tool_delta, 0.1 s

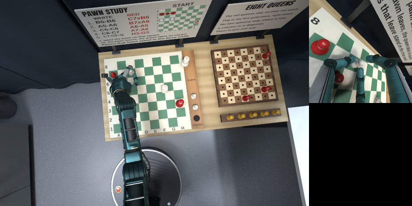R -119 981 272, 27 57 78, 91 -41 -2, 32, tips 0 -24 152, 22 13 152, -21 12 153. Base. Camera 1015, 0 99 12, 100 0 0

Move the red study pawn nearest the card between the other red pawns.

R503501492500500500501t500500500i500500500m500500500
